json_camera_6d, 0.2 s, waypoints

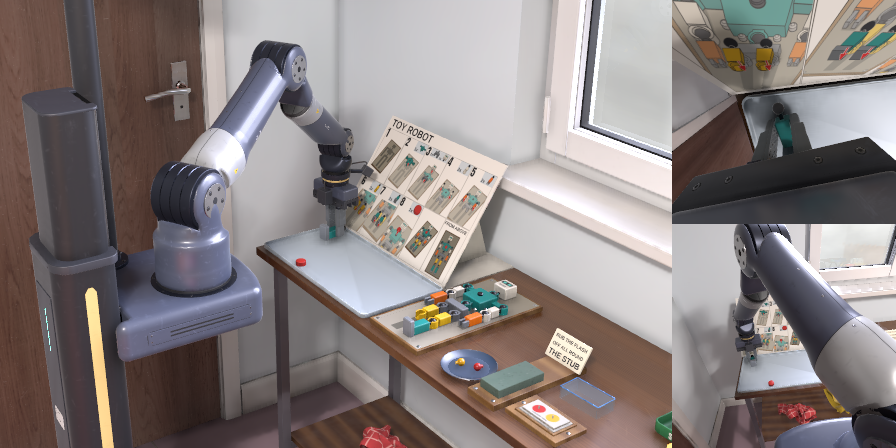R -1 12 2449, 0 91 40, 67 30 -68, 20. Base. Camera 1032, 0 -91 -41
{"arm": {"position": [-0.001, 0.012, 2.449], "rotation": [0.738, -0.273, 0.617, 0.675, 0.299, -0.675], "gripper": 0.020}, "base": [0.000, 0.000, 0.000]}

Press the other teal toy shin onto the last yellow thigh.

{"arm": {"position": [0.001, -0.008, 2.432], "rotation": [0.738, -0.273, 0.616, 0.674, 0.300, -0.675], "gripper": 0.000}, "base": [0.000, 0.000, 0.000]}
